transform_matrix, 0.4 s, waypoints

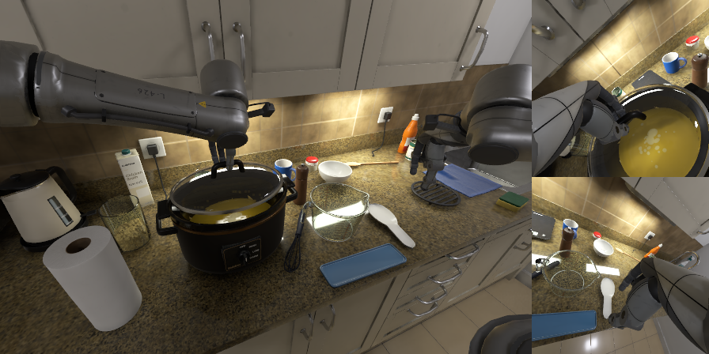R 425 -551 1211, 0 0 -100, 83 -56 0, 31, tips 13 18 134, 16 84 135, 6 47 80, -11 43 71. L 658 -147 1213, 0 1 -100, -100 3 0, 7, tips 17 -39 134, 25 -63 135, 6 -63 135, -11 -64 131. Base. Camera 138 -38 1498, 78 -32 -53, -38 -92 0
right matrix: 0.561 0.828 0.000 0.425 0.828 -0.561 0.003 -0.551 0.002 -0.002 -1.000 1.211; gripper: 0.031; thumb: 0.013 0.018 0.134; index: 0.016 0.084 0.135; middle: 0.006 0.047 0.080; ring: -0.011 0.043 0.071
left matrix: -0.034 -0.999 0.003 0.658 -0.999 0.034 0.014 -0.147 -0.014 -0.003 -1.000 1.213; gripper: 0.007; thumb: 0.017 -0.039 0.134; index: 0.025 -0.063 0.135; middle: 0.006 -0.063 0.135; ring: -0.011 -0.064 0.131
base: 0.000 0.000 0.000

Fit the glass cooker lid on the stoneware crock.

right matrix: 0.561 0.828 -0.001 0.425 0.828 -0.561 0.001 -0.551 0.001 -0.001 -1.000 1.211; middle: 0.007 0.047 0.079
left matrix: -0.034 -0.999 -0.009 0.661 -0.999 0.034 0.010 -0.146 -0.010 0.010 -1.000 1.193; gripper: 0.000; thumb: 0.016 -0.055 0.128; index: 0.024 -0.054 0.132; middle: 0.006 -0.056 0.132; ring: -0.011 -0.063 0.130
